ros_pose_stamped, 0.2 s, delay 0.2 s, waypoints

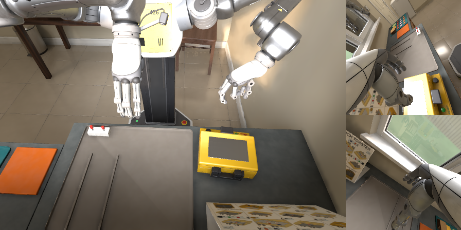R 561 38 443, 0 0 -100, 100 0 0, 104, tips 9 -10 133, 25 112 135, 7 113 135, -11 113 131. L 413 350 301, 11 4 -99, -29 96 0, 65, tips 12 -10 133, 26 -91 135, 7 -91 135, -11 -43 71. Base. Camera 949 150 836, -64 -3 -77, -4 100 0
right_pose: {position: {x: 0.5610, y: 0.0382, z: 0.4426}, orientation: {x: 0.707, y: 0.707, z: -0.002, w: 0.000}}
right_gripper: {position: 0.1037}
right_thumb: {thumb_x: 0.0088, thumb_y: -0.0100, thumb_z: 0.1331}
right_index: {index_x: 0.0249, index_y: 0.1122, index_z: 0.1349}
right_middle: {middle_x: 0.0065, middle_y: 0.1127, middle_z: 0.1353}
right_ring: {ring_x: -0.0114, ring_y: 0.1131, ring_z: 0.1313}
left_pose: {position: {x: 0.4131, y: 0.3501, z: 0.3011}, orientation: {x: -0.145, y: 0.988, z: 0.010, w: 0.057}}
left_gripper: {position: 0.0649}
left_thumb: {thumb_x: 0.0120, thumb_y: -0.0102, thumb_z: 0.1334}
left_index: {index_x: 0.0256, index_y: -0.0911, index_z: 0.1355}
left_middle: {middle_x: 0.0071, middle_y: -0.0914, middle_z: 0.1354}
left_ring: {ring_x: -0.0110, ring_y: -0.0434, ring_z: 0.0710}
base: {forward: 0.0000, left: 0.0000, turn_left: 0.000}

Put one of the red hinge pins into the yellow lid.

right_pose: {position: {x: 0.5612, y: 0.0377, z: 0.4426}, orientation: {x: 0.707, y: 0.707, z: -0.001, w: 0.000}}
left_pose: {position: {x: 0.4339, y: 0.3143, z: 0.3851}, orientation: {x: -0.276, y: 0.961, z: 0.009, w: 0.029}}
left_thumb: {thumb_x: 0.0119, thumb_y: -0.0103, thumb_z: 0.1334}
left_index: {index_x: 0.0255, index_y: -0.0908, index_z: 0.1355}
left_middle: {middle_x: 0.0071, middle_y: -0.0918, middle_z: 0.1354}
left_ring: {ring_x: -0.0110, ring_y: -0.0436, ring_z: 0.0707}
base: {forward: -0.0001, left: 0.0001, turn_left: 0.001}
